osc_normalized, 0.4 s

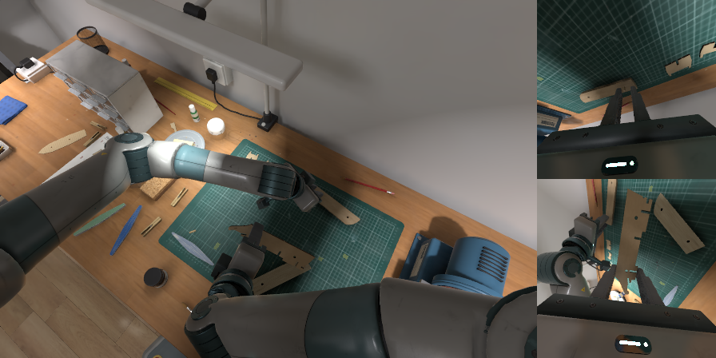R 459 136 171, 55 40 -73, -76 -13 -64, 47. L 706 133 49, 53 -13 -84, 20 98 -2, 20. Base. Camera 385 -7 763, 31 34 -89, 71 -70 -2

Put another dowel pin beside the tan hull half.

[0.000, 0.000, 0.000, 0.000, 0.000, 0.000, 0.42, -0.127, 0.348, 0.061, -0.376, 0.045, 0.490, 0.68, 0.000, 0.000, 0.000]
